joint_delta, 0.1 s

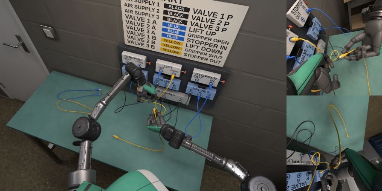R joints 115 33 -93 113 63 -40 -91, 560 93 239, 88 47 -1, -28 51 -81, 3, tips 15 38 124, 24 54 126, 5 57 127, -10 43 56, -22 42 51. L joints 109 29 -66 58 96 -101 -22, 599 163 243, -25 18 -95, -49 82 29, 12, tips 17 -28 107, 17 -67 108, 6 -43 74, -10 -41 66, -21 -40 59. Torso joints 181. Base. Camera 42 -32 1104, 56 20 -80, 34 -94 -1

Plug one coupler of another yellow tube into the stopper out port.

R498501499501498501501497t501512496i498494498m500490495r500500500l501500501 L453615505648512558588501t500501500i500500500m500500500r500500500l500500500 T501 B500500500
